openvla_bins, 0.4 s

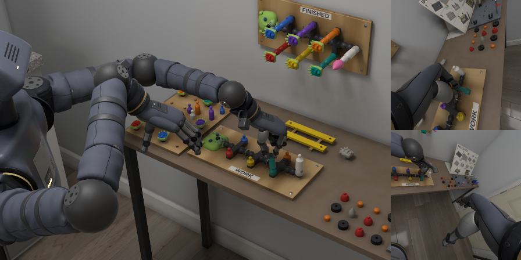R -56 36 1466, 7 81 58, 100 -9 0, 96, tips 15 -12 123, 21 106 124, 4 106 125, -13 107 122, -28 104 102. L 213 66 1791, 7 81 58, -100 9 -1, 0, tips 15 -34 125, 17 -51 125, 7 -44 71, -10 -40 64, -21 -39 57. Base. Camera 1205, -7 -81 -58

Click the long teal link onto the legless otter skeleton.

128 128 128 128 128 128 255 128 128 128 128 128 128 128 128 128 128 128 128 128 128 128 128 142 141 130 126 131 0 128 129 129 129 130 128 128 128 124 128 128 125 127 128 127 128 128 128
